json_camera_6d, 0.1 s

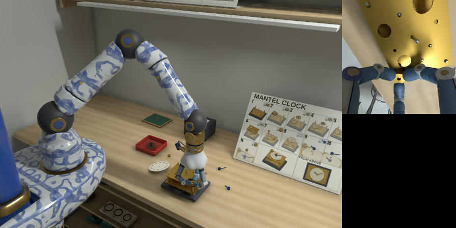R 79 250 1066, 0 89 45, 99 -5 10, 13, tips 0 -15 131, 12 8 131, -13 8 131. Base. Camera 766, 0 -89 -45
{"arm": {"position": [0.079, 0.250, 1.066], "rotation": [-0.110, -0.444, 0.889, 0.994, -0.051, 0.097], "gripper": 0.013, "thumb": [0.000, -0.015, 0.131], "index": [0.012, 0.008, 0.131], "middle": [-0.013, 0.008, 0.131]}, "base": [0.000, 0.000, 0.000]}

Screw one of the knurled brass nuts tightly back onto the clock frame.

{"arm": {"position": [0.078, 0.249, 1.067], "rotation": [0.386, -0.412, 0.826, 0.923, 0.172, -0.345], "gripper": 0.000, "thumb": [0.000, -0.005, 0.124], "index": [0.000, 0.000, 0.121], "middle": [0.002, -0.001, 0.120]}, "base": [0.000, 0.000, 0.000]}
